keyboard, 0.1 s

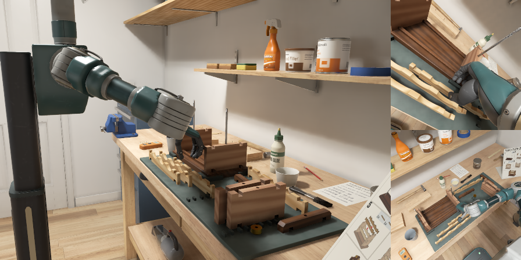R -27 346 1183, 0 100 1, 87 0 49, 32, tips 15 23 124, 21 70 125, 4 71 126, -13 72 121, -28 73 109. Base. Camera 448, 0 21 98, 100 -1 0

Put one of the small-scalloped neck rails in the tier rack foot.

> f1 w1 x7 thumb 0 6 0 index 0 -4 0 middle 0 -4 0 ring 1 -5 0 little 0 -5 0
